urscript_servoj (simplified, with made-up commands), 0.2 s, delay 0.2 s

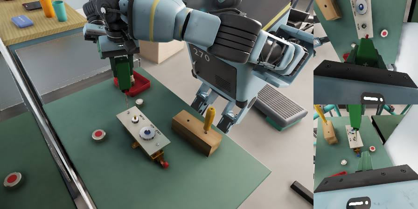R joints 101 72 -65 114 -60 52 -56, 493 -226 1099, 31 77 -55, 94 -15 31, 0. L joints 140 -1 -98 66 117 -93 134, 506 -49 1126, -1 1 -100, 93 -37 -1, 42. Torso joints 430. Base. Camera 767 456 1517, -45 -56 -69, -79 61 2
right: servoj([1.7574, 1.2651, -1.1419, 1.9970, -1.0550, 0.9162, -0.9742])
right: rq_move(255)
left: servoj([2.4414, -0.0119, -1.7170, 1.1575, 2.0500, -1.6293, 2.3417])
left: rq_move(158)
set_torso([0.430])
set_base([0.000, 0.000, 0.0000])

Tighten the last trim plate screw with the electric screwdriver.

right: servoj([1.7560, 1.2658, -1.1419, 1.9970, -1.0541, 0.9155, -0.9756])
left: servoj([2.4390, -0.0203, -1.7148, 1.1494, 2.0482, -1.6280, 2.3426])
left: rq_move(186)
